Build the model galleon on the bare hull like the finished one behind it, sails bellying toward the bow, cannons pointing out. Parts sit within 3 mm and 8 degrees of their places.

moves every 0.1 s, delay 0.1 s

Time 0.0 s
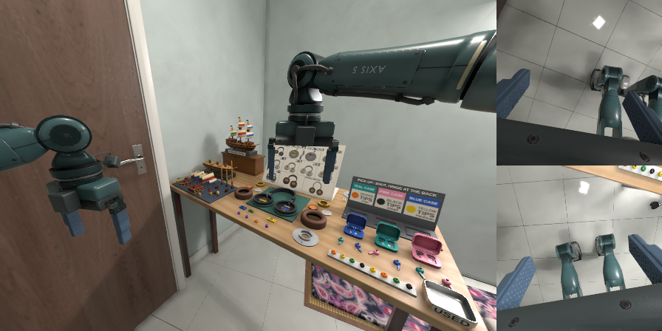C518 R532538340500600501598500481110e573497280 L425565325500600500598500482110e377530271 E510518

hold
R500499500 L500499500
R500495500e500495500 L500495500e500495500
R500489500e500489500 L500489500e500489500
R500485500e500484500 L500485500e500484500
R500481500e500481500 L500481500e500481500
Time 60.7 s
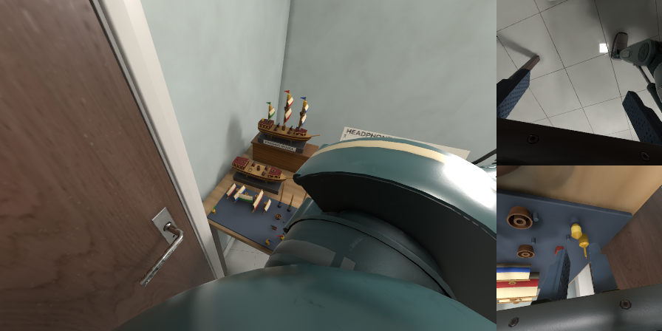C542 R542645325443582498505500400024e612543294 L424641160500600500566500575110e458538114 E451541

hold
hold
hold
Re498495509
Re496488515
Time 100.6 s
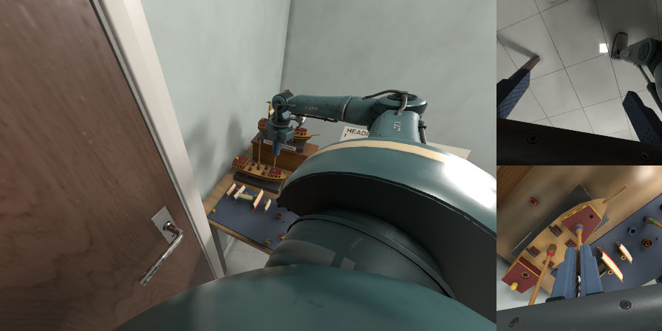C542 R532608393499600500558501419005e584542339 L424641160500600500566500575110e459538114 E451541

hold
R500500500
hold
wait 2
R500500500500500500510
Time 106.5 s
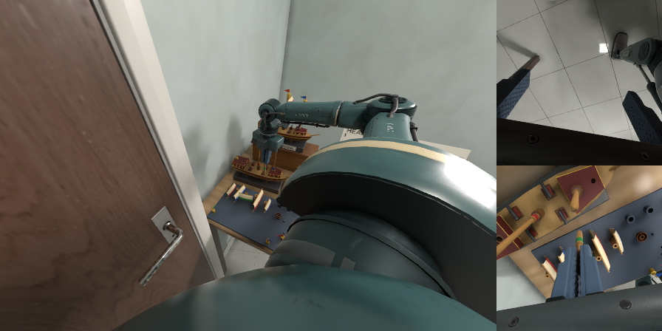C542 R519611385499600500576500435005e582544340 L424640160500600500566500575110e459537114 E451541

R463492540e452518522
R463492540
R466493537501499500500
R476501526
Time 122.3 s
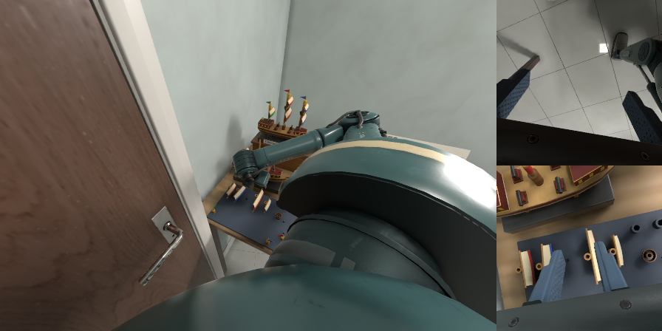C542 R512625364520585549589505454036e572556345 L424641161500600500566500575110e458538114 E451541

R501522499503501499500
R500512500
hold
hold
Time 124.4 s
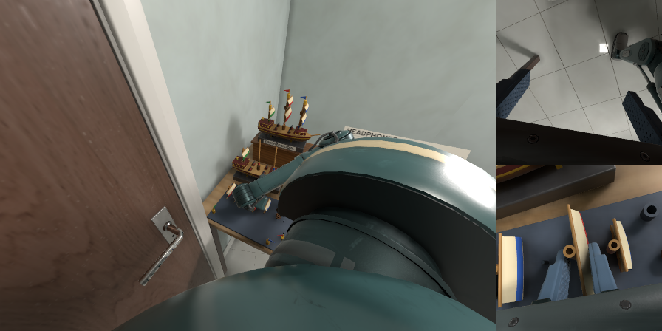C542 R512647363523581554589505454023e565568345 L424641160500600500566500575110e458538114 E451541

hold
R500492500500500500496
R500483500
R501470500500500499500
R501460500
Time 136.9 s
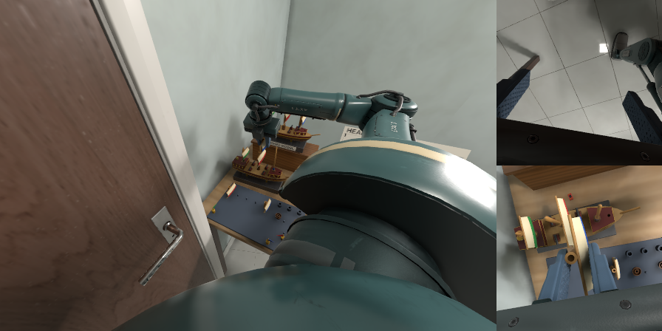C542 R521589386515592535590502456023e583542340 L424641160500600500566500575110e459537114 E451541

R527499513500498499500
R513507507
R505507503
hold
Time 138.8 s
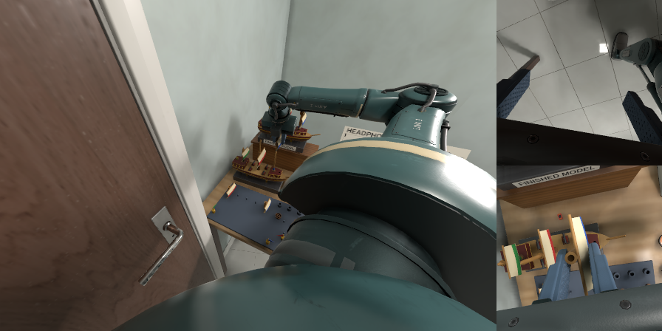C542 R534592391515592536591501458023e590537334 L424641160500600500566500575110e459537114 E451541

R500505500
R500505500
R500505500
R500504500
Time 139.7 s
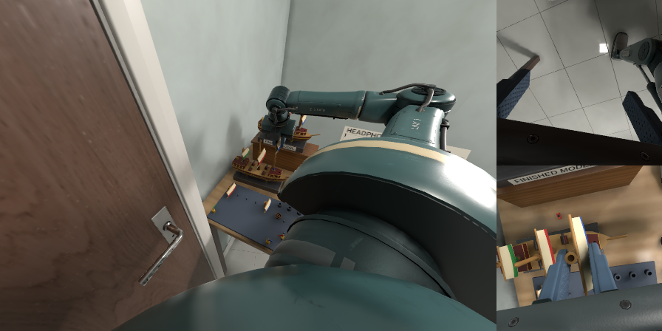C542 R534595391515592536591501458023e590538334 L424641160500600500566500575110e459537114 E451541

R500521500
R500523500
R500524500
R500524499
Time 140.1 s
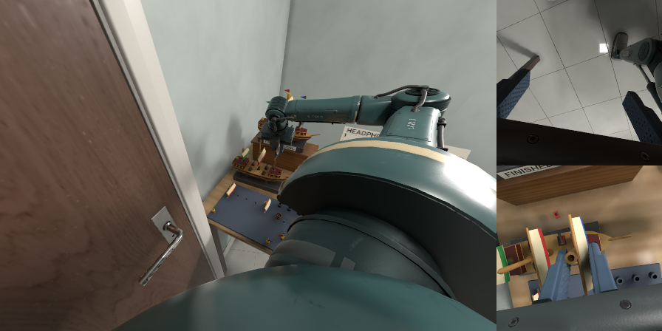C542 R534603392515592536591501458023e589538335 L424641160500600500566500575110e459537114 E451541

R500523500
R501523500
R500522500
R500519499
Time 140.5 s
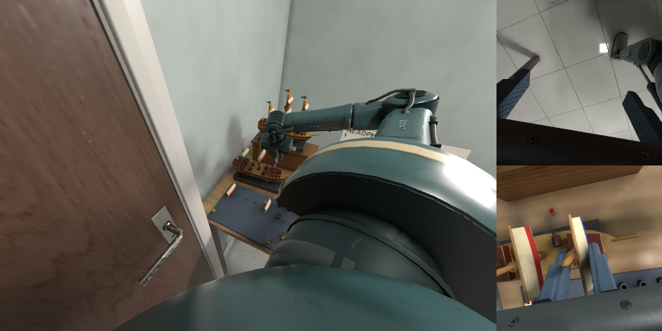C542 R534614392515592536591501458023e587540336 L424641160500600500566500575110e459537114 E451541

R500512500
R500506500500500500510
R500502500500500500508
hold
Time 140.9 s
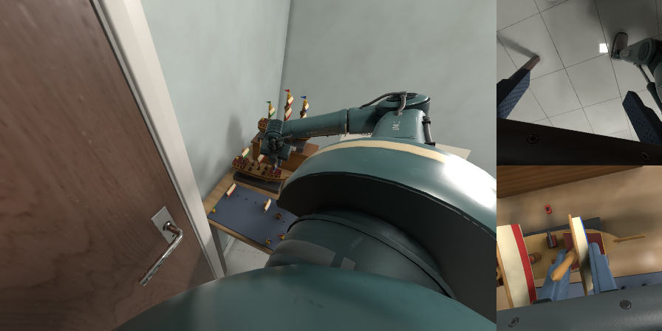C542 R534620392515592536591501458025e586542337 L424641160500600500566500575110e459537114 E451541

hold
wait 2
R500492500
R500481500
R500468500
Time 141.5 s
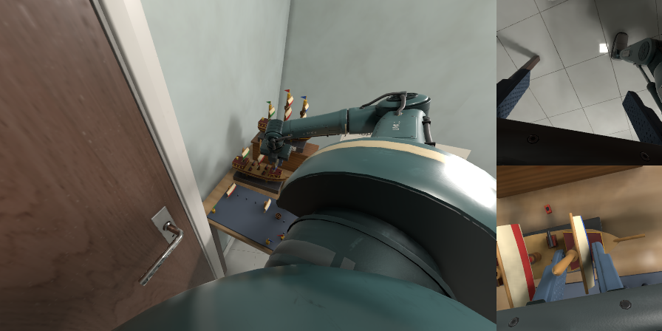C542 R534619392515592536591501459031e586541337 L424641160500600500566500575110e459537114 E451541

R500458499
R499455494499501500500
R498462487498502500500
R496491474496504502500
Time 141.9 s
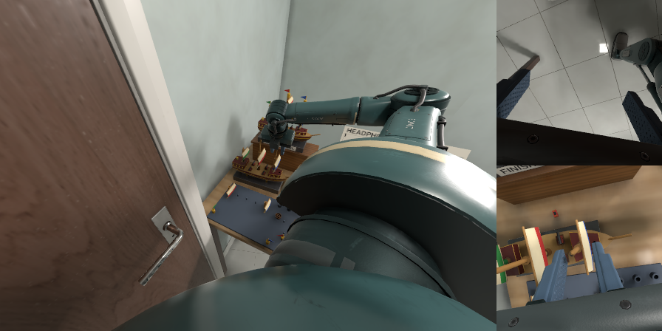C542 R533602390515592536591501458031e589538334 L424641160500600500566500575110e459537114 E451541

R494522462494505503500
R494536458493506503500
R495538456492507504500
R499537457492506504500e503501498
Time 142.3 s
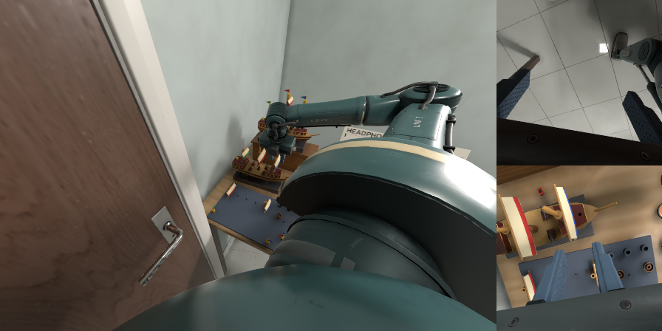C542 R531606376514595527588501452031e591536333 L424641160500600500566500575110e459538114 E451541

R504537459493506504500e503500497
R512537462493506505500e507495493
R520538464493506505500
R526537468494506505500
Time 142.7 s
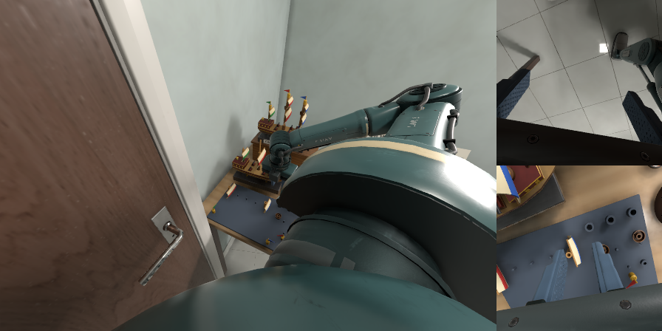C542 R533623358510598515583501444031e592536331 L424641160500600500566500575110e459538114 E451541

R529535470494506505500
R530534471493506505500
R529533474494506505500
R519528483496504503500
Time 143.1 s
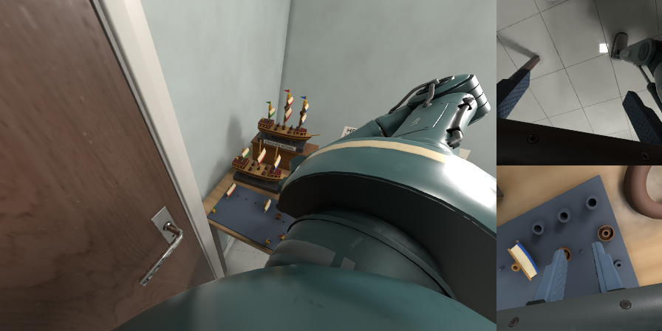C542 R545640344503600505577501436031e594531328 L424641160500600500566500575110e458538114 E451541

R510521490498502502500
R504511496
hold
hold
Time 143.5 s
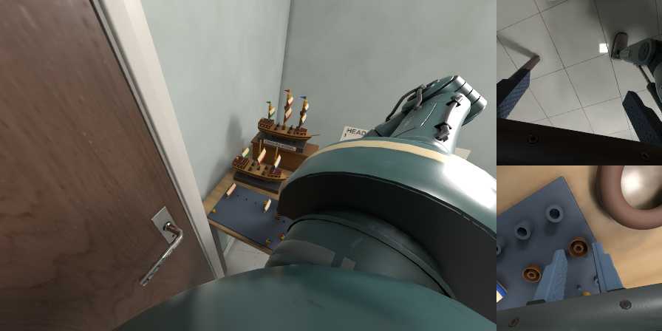C542 R551649338499600501574501433031e594533329 L424641160500600500566500575110e458538114 E451541

R499500500
hold
R499501500
R500507501
R500513501
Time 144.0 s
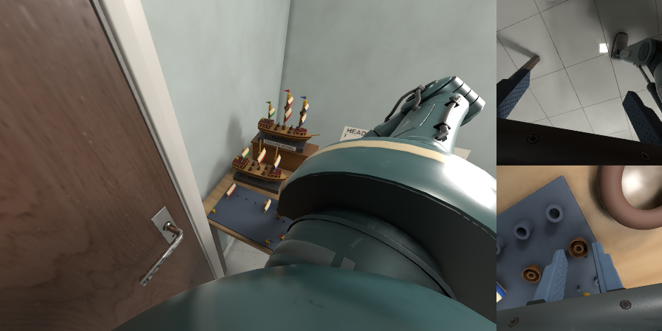C542 R551650339499600502574502433031e593533330 L424641160500600500566500575110e458538114 E451541

R500512500
R501507500
hold
hold
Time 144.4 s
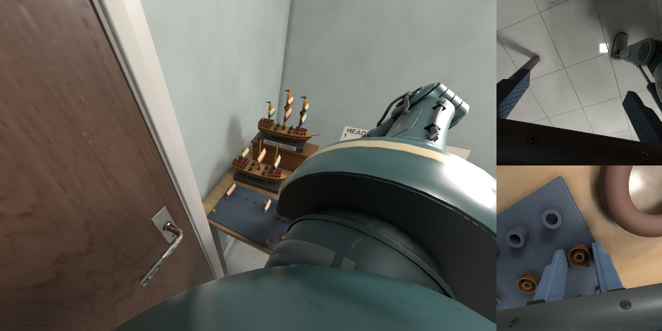C542 R551654339499600501574501433031e592536332 L424641160500600500566500575110e458538114 E451541

R500500500500500500489
hold
hold
hold
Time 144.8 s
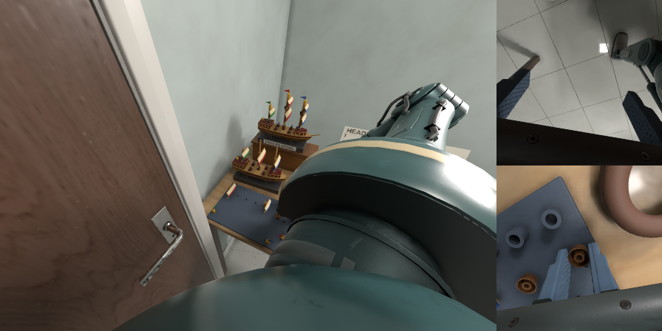C542 R551654339499600501574501433023e592536332 L424641160500600500566500575110e458538114 E451541

hold
R499500501500500500496
hold
R500500500
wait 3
R500492500
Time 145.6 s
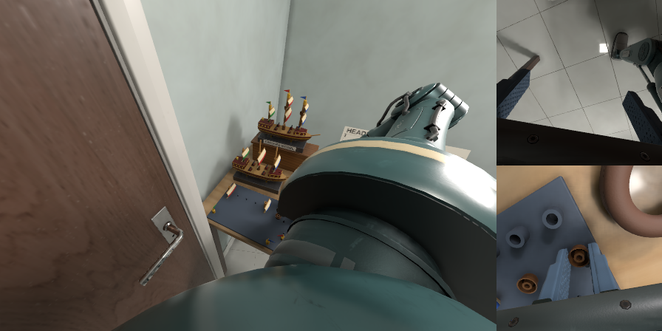C542 R551654339499600501574501433022e592536332 L424641160500600500566500575110e458538114 E451541

R500482501
R498470504
R494461510e513481481
R487461521
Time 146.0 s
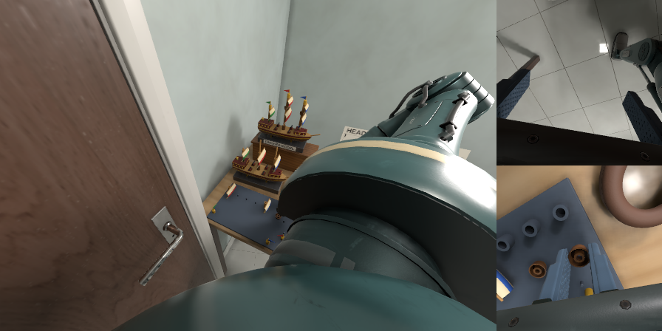C542 R550644340500600502574501433022e594531328 L424641160500600500566500575110e458538114 E451541

R481464531499499500500
R479467536
R478466538500499500500
R479466537
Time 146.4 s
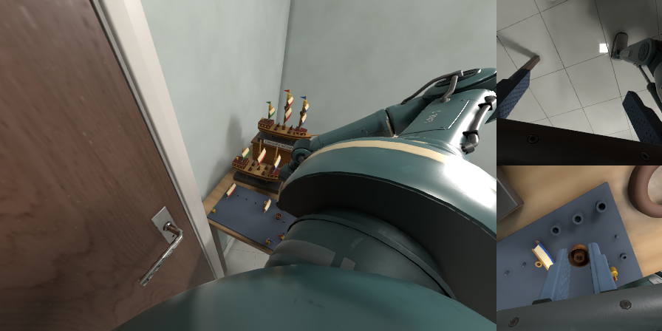C542 R542628354500600501575501434022e597528325 L424641160500600500566500575110e458538114 E451541

R479467536501499500500
R478467537
R479466538500499500500
R479466537
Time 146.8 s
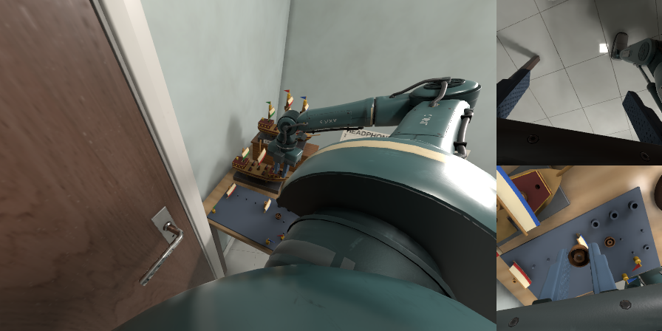C542 R533612370499600501576501435022e593533329 L424641160500600500566500575110e458538114 E451541

R478466537
R479467537501499500500
R479467536
R479467536
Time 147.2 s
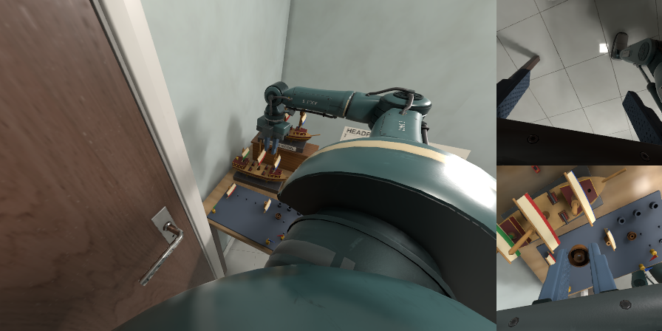C542 R524597386499600501577501436022e585541338 L424641160500600500566500575110e458538114 E451541

R480470534500499499500
R487485523
R493499513
R498503505
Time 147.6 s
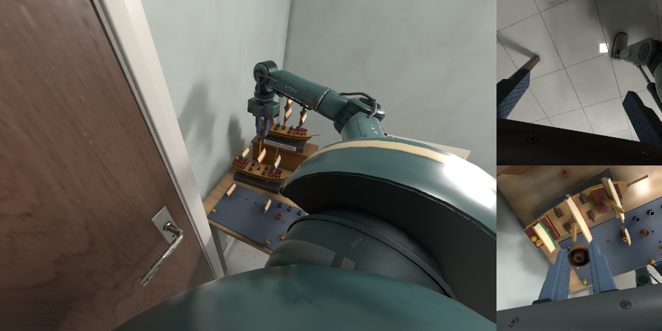C542 R517587398500600500577500436022e570548347 L424641160500600500566500575110e459538114 E451541

hold
hold
hold
R500502501
R500503501
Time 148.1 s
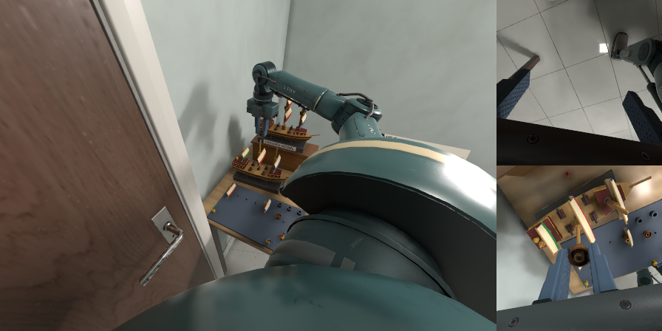C542 R516588399500600501577501436022e569548348 L424641160500600500566500575110e458538114 E451541

R500504500
R500505500
R500506500
R500506500
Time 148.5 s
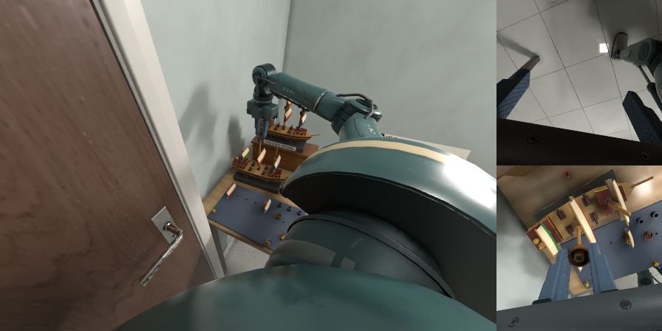C542 R516589399500600501577501436022e569548348 L424641160500600500566500575110e458538114 E451541

R500506500
R500506500
R500505500
R500505500
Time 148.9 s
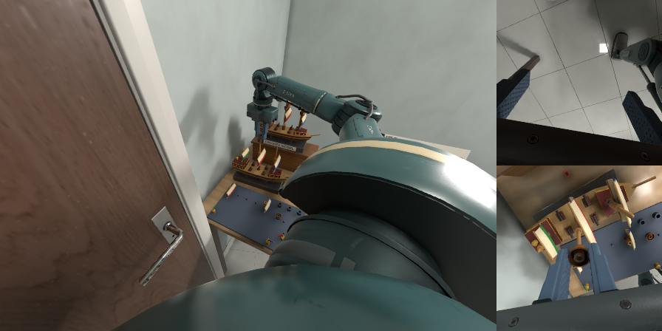C542 R516592400500600501577501436022e569549347 L424641160500600500566500575110e458538114 E451541

R500506500
R500506500
R500505500
R500505500
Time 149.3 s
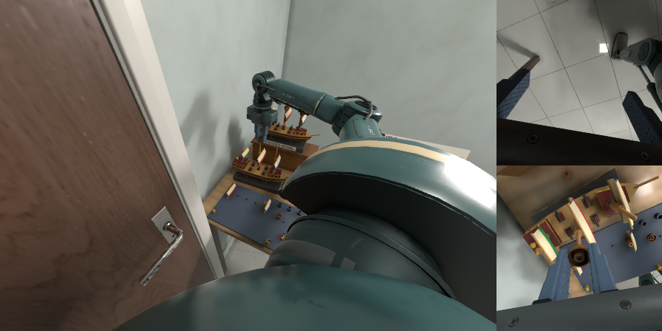C542 R516595400500600501577501436022e570549347 L424641160500600500566500575110e458538114 E451541

R500504500
hold
hold
hold
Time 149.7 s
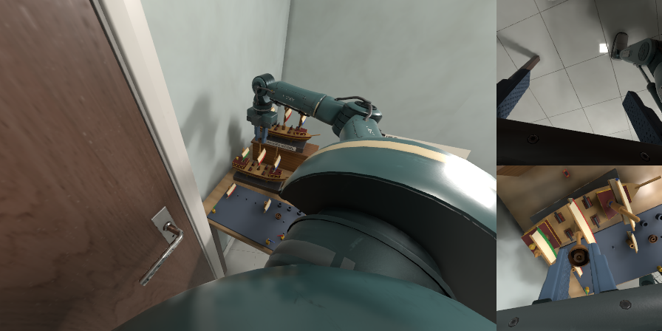C542 R516596400500600501577501436022e570550347 L424641160500600500566500575110e458538114 E451541

R500508500
R500516500
R500521500
R499522500
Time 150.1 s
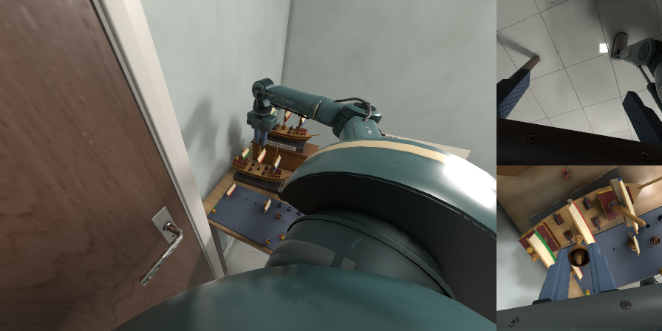C542 R516601400500600501577501436022e570550347 L424641160500600500566500575110e458538114 E451541

R500521500
R500518500
R500512500
R499506500501500501510e501498500
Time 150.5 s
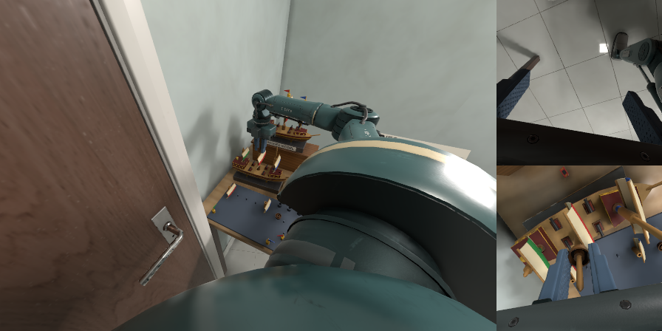C542 R516609400500600501577501436022e570552347 L424641160500600500566500575110e458538114 E451541

R500502500e502495500
R500500500500500500500e500499500
Re499502500
hold
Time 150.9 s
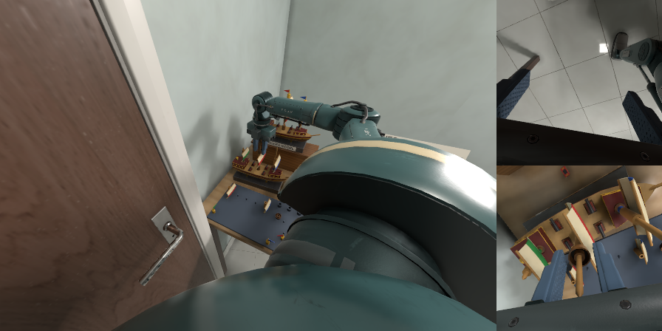C542 R516610400499600501577501436032e570552347 L424641160500600500566500575110e458538114 E451541

hold
hold
R500492500
R500482500
R500468500
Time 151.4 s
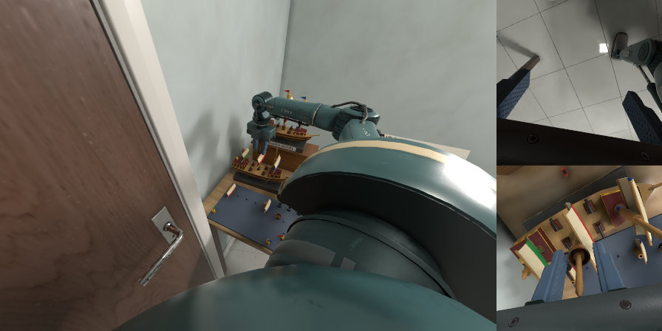C542 R516609400499600501577501436032e570552347 L424641160500600500566500575110e458538114 E451541

R500462498
R498476486500497500500
R496495473500494500500
R495516464500493500500
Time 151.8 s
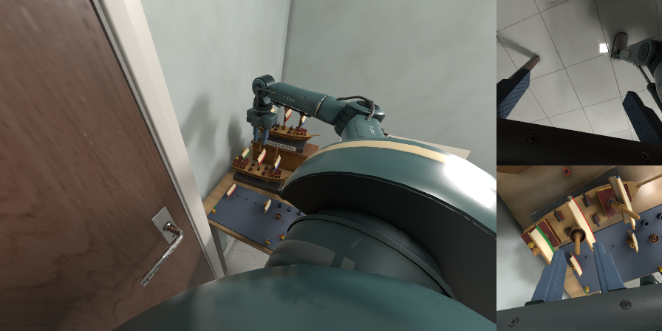C542 R516596397499600501578502438032e572549346 L424641160500600500566500575110e458538114 E451541

R494530461499492500497
R494536460499491500500
R496536460500491500500
R501536461500491500500
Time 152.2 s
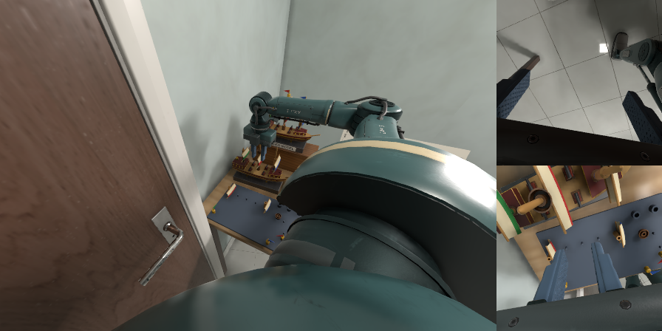C542 R513607380499600501586501448029e578547343 L424641160500600500566500575110e458538114 E451541

R508537462499491500500
R516537465499491500500
R522537468500491500500
R526535471500492500500
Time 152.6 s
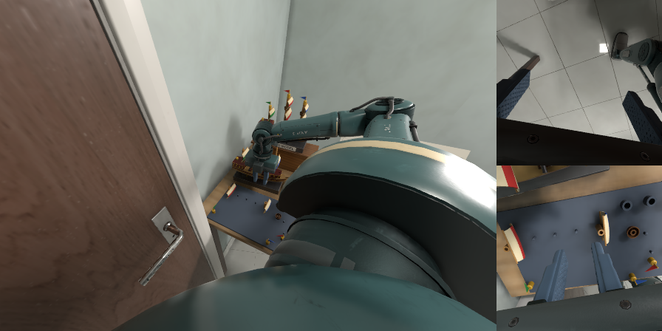C542 R516624364500600501592501461029e583545340 L424641160500600500566500575110e458538114 E451541

R529534472500492500500
R530535472500491500500
R527533474500492500500
R518527483499495500500
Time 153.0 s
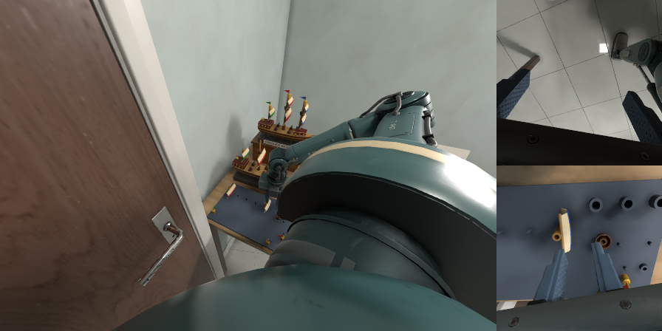C542 R528640351500600502596501473029e587540336 L424641160500600500566500575110e458538114 E451541

R510521491499497500500
R504512497
hold
hold
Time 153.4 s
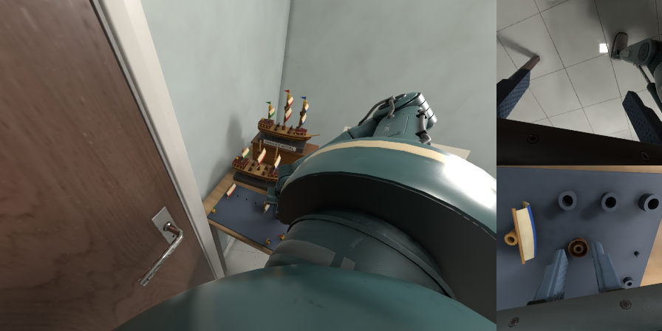C542 R534649346499600501598501479029e587542337 L424641160500600500566500575110e458538114 E451541

hold
hold
R500507500
R500514500
R500512500
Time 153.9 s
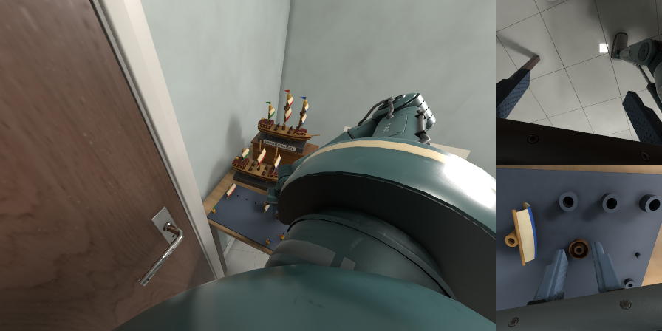C542 R533650346499600501598501479029e586543337 L424641160500600500566500575110e458538114 E451541

R500507500
hold
hold
R499500500500500500490
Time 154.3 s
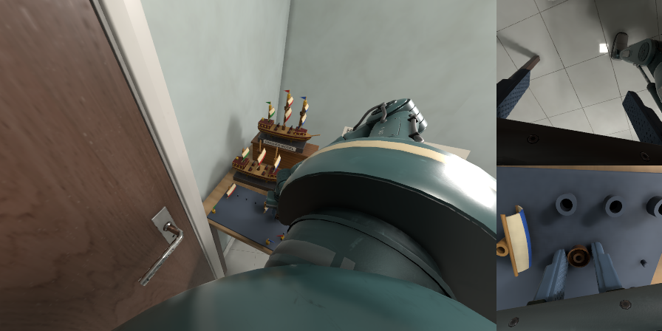C542 R534654346500600501598501479029e585545338 L424641160500600500566500575110e458538114 E451541

hold
hold
hold
hold
R500500500500500500496
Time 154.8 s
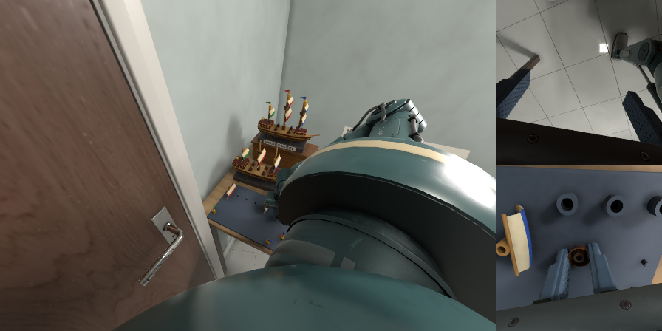C542 R533654346500600501598501479022e585546338 L424641160500600500566500575110e458538114 E451541

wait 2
R500492500
R500483500
R501471500500503500500
R501461501500506500500e513477488
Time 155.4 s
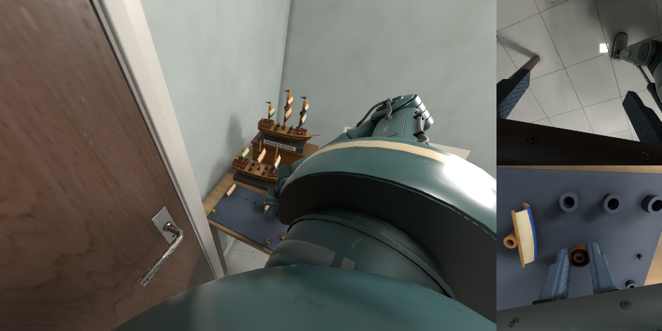C542 R533649346500600501598501478022e586543337 L424641160500600500566500575110e458538114 E451541

R500455506500508500500e516476484
R499454512500509500500
R499457522500509500500
R499460532500508500500
